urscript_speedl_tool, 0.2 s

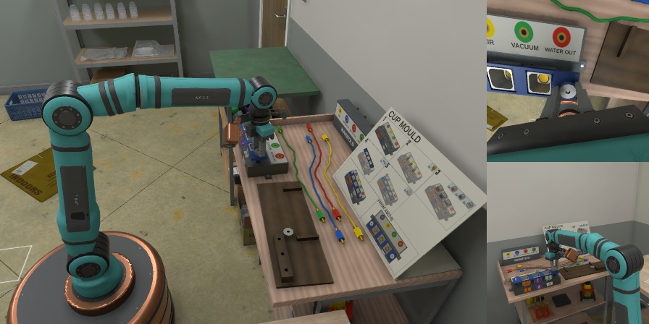R 53 709 987, 0 100 1, 50 1 -87, 28. Camera 1671, 0 61 79, 100 0 0

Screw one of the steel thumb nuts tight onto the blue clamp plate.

speedl(in_tool([0.000, 0.000, 0.000, 0.00, 0.00, -0.04]), a=5)
rq_move(155)
